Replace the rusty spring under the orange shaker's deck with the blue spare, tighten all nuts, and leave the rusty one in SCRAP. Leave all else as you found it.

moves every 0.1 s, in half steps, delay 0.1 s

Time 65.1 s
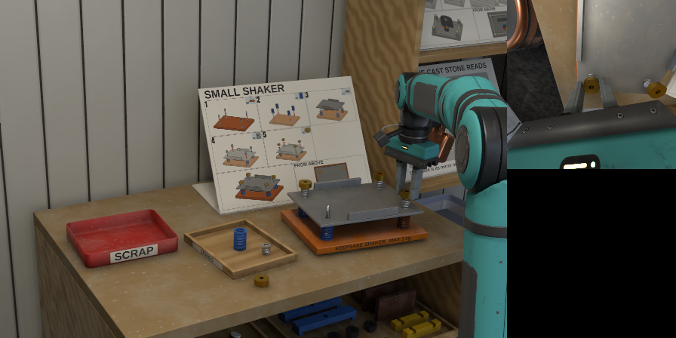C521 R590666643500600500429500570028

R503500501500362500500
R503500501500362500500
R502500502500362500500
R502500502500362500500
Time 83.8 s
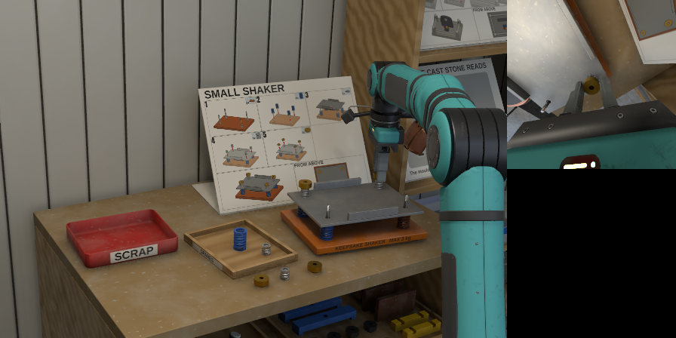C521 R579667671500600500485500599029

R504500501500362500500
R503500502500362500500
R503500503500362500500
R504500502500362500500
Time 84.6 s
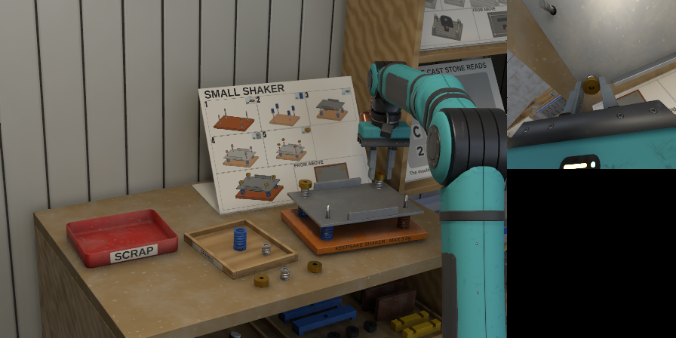C521 R579667671500600500402500479029

R503500503500362500500
R503500502500362500500
R501500501500362500500
R501500502500362500500
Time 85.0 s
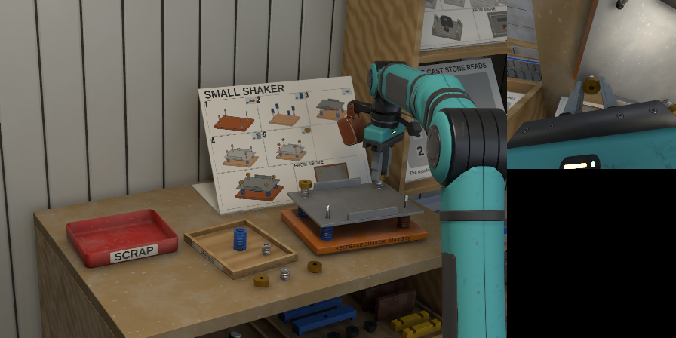C521 R579667671500600500448500414029

R501500502500360500500
R502500502500362500500
R502500502500362500500
R502500501500362500500
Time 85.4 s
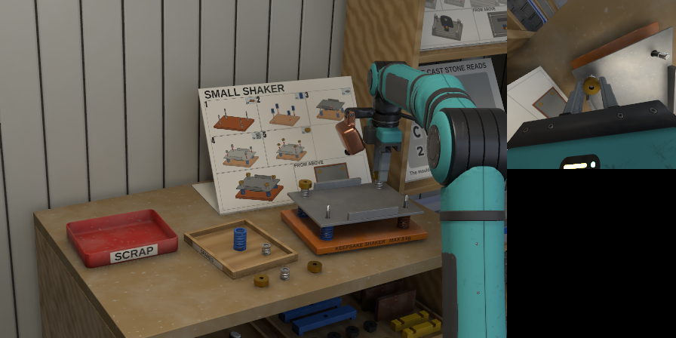C521 R579667671500600500527500404029

R502500501500360500500
R502500501500360500500
R503500500500382500500
R503500501500426500500
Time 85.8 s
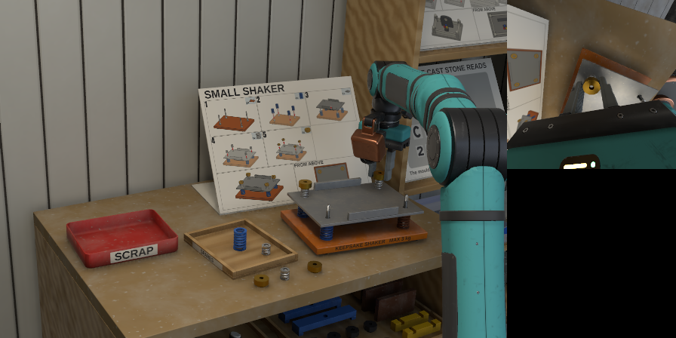C521 R579667671500600500589500454029

R502500499500468500500
hold
hold
hold
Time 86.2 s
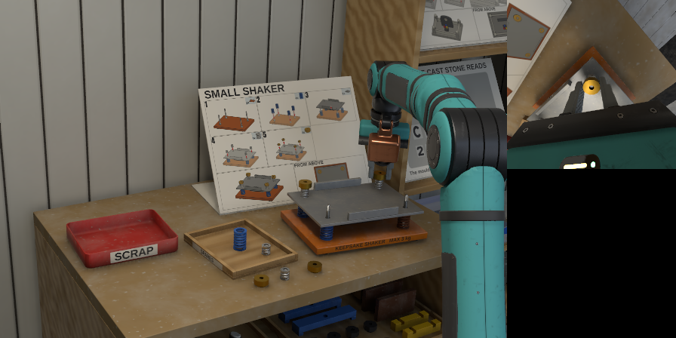C521 R579667671500600500599500485029

R502500500500544500512
R502500500500590500500
R502500500500628500500
R504502500500638500500
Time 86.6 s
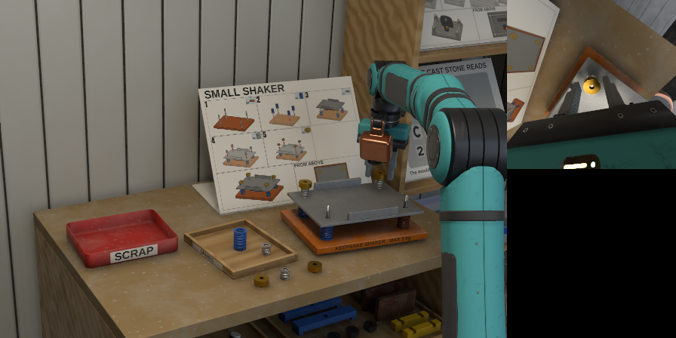C521 R579667671500600500590500456041

R503502501500638500500
R503502500500638500500
R503500500502638501500
R504500500501638503500
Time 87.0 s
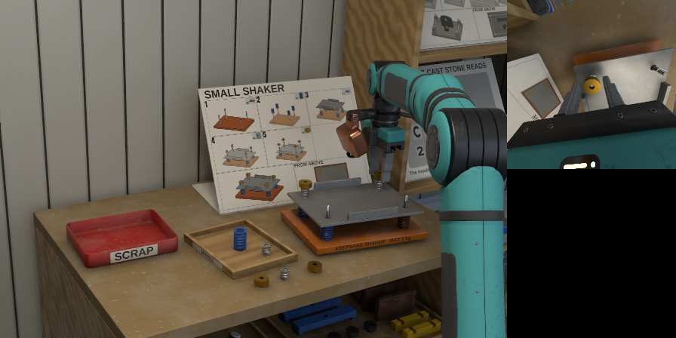C521 R579667671501600500530500405041

R504500501502638502500
R502502500500638502500
R502502500500638500500
R502502499500638500500
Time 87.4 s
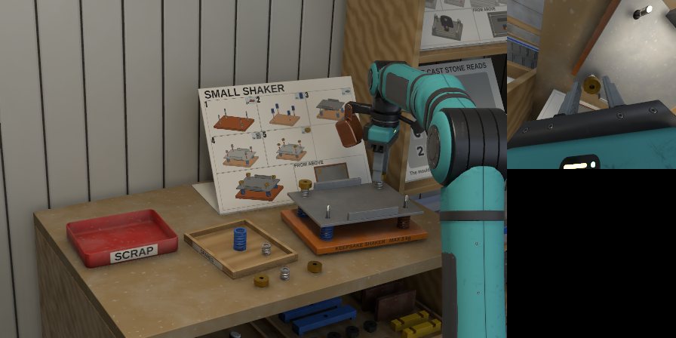C521 R579667671500600500451500413041

R503500500500638500500
R503500500500638500500
R503500499500638500500
R503500499500638500500
